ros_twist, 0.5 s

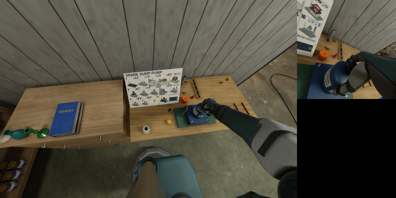R 346 450 1013, -1 1 -100, 58 82 0, 75, tips 15 0 125, 25 91 125, 7 90 125. Base. Head 83 62. Camera -51 239 1635, 6 47 -88, 99 -12 0

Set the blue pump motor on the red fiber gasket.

twist: {linear: {x: 0.000, y: -0.001, z: -0.011}, angular: {x: 0.00, y: 0.00, z: 0.00}}
gripper: {position: 0.083}
thumb: {thumb_x: -0.005, thumb_y: -0.104, thumb_z: 0.014}
index: {index_x: 0.005, index_y: 0.061, index_z: 0.004}
middle: {middle_x: 0.001, middle_y: 0.057, middle_z: 0.011}
cmd_vel: {linear: {x: 0.000, y: 0.000}, angular: {z: 0.000}}
head: {pan: 0.00, tilt: 0.00}
